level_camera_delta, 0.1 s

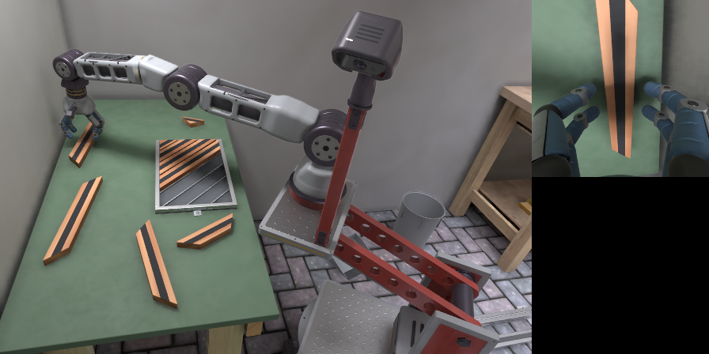R -551 720 1140, -5 100 8, -100 -4 -7, 61, tips 18 -39 147, 18 39 146, -18 39 146, -18 -38 147. Base. Camera 767, 6 59 80, 99 -11 0

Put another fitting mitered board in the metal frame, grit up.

R500506500500500500501i500500500m500500500r500500500 B500500500
